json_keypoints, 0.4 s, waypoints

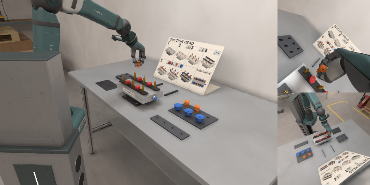R 436 -333 184, 0 -1 -100, 73 -68 0, 15, tips 15 30 124, 24 60 125, 7 60 126. Base. Camera -639 -385 511, 90 4 -43, 4 -100 -1
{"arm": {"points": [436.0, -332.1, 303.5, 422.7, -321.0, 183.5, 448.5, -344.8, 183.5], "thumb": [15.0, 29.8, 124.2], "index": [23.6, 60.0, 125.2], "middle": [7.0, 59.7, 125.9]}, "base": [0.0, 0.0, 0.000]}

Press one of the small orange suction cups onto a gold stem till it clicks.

{"arm": {"points": [453.4, -312.6, 271.3, 445.5, -306.0, 151.3, 460.9, -319.0, 151.3], "thumb": [16.3, 47.7, 118.3], "index": [22.1, 51.8, 122.3], "middle": [5.8, 50.3, 121.7]}, "base": [0.1, 0.0, 0.000]}
